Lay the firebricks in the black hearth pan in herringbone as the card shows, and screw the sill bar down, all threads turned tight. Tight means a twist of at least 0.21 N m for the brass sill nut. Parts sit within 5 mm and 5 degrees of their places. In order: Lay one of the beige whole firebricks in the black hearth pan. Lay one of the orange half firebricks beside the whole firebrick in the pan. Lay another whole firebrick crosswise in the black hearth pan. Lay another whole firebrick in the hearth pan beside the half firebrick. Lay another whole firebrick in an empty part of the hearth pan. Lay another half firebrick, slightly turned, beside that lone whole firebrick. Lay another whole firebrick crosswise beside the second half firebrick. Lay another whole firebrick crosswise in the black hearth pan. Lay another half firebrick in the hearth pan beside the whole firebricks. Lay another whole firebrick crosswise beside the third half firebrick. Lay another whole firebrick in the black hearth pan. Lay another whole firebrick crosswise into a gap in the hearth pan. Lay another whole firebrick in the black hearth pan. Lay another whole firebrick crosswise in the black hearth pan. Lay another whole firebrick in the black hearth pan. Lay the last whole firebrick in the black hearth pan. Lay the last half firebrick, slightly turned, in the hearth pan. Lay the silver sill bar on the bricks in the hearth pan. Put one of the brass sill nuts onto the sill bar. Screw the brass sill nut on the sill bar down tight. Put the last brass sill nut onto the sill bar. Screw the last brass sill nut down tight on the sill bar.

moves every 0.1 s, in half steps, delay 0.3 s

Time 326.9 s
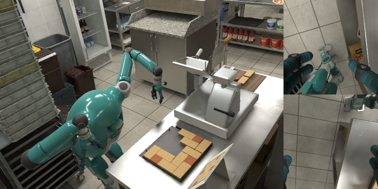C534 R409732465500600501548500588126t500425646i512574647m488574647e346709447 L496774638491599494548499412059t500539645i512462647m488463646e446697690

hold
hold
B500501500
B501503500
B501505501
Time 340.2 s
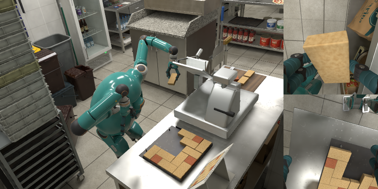C534 R450732518500600500541500591126t500425646i512574647m488574647e388709495 L530766692493599492575500433051t500536645i512467647m488471646e478699746

B483466500
B484467500
B485469500
B486471500
B487474500
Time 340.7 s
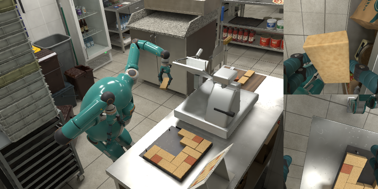C534 R433732504500600500541500591126t500425646i512574647m488574647e372709481 L513766678493599492575500433051t500536645i512467647m488471646e461699732

B489476500
B490479500
B491482500
B492485500
B494488500
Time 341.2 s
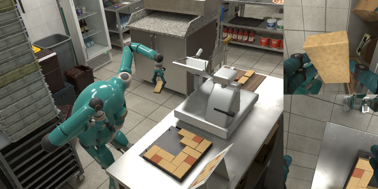C534 R421732494500600500541500591126t500425646i512574647m488574647e360709470 L501766668493599492575500433051t500536645i512467647m488471646e450699722

B496491500
B498494500
hold
hold
hold
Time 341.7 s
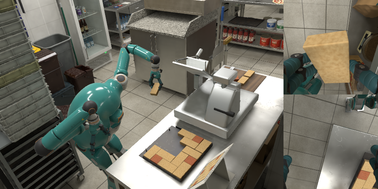C534 R416732489500600501541500591126t500425646i512574647m488574647e355709466 L496766663493599492575500433051t500536645i512467647m488471646e444699717

hold
hold
L497496478
L497494454
L495492424
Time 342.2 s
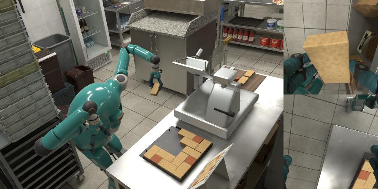C534 R416732489500600500541500591126t500425646i512574647m488574647e355709466 L496766664493599492575500433051t500536645i512467647m488471646e444699717

L492490397
L491490383
L495490379
L497494378e645558425
L499498376
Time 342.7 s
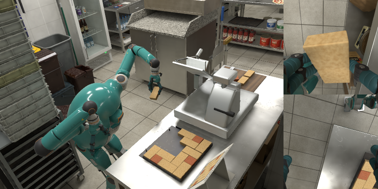C534 R416732489500600500541500591126t500425646i512574647m488574647e355709466 L494764641493600493574500433051t500536645i512467647m488471646e466705713

L501500376
L503502376500502500500
L509504376
L511508376
L515512377e542512376
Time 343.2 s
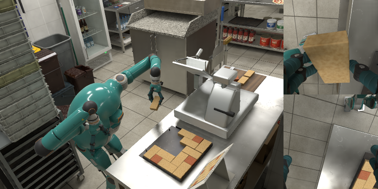C534 R416732489500600500541500591126t500425646i512574647m488574647e355709466 L495763607493600493574500433051t500536645i512467647m488471646e501719685

L519514379
L523516381
L525522383
L529522384
L533526384
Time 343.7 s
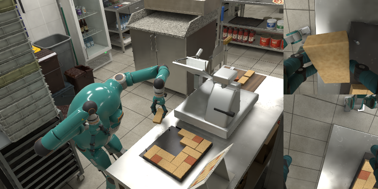C534 R416732489500600500541500591126t500425646i512574647m488574647e355708466 L499767573493600493574501433051t500536645i512467647m488471646e513724650

L535528386
L539530390498502500500
L542530394
L540530402
L533524424
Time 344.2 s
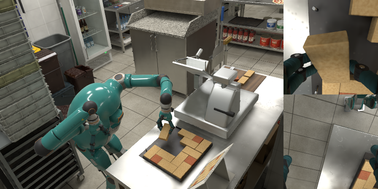C534 R416732489500600500541500591126t500425646i512574647m488574647e355708466 L508775541492600494574501432051t500536645i512467647m488471646e509728619

L523516449
L514506475t500472493m500523492
hold
hold
hold
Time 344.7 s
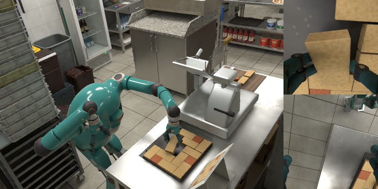C534 R416732489500600500540500591126t500425646i512574647m488574647e355708466 L515781523492599493573501432050t500536645i512467647m488471646e499729599

L502492502498502500500
L502486504496504504500
L504490508489508509500
L507498510485512513500
L509502513485516515500
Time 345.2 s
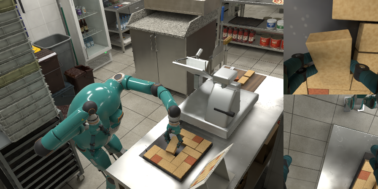C534 R416732489500600500541500591126t500425646i512574647m488574647e355708466 L516779524491599491572500431050t500537646i512469646m488472645e500729600

L505502512485516515500
L505502512485514515500
L505502510487512513500
L504500506494506508500
L500500502
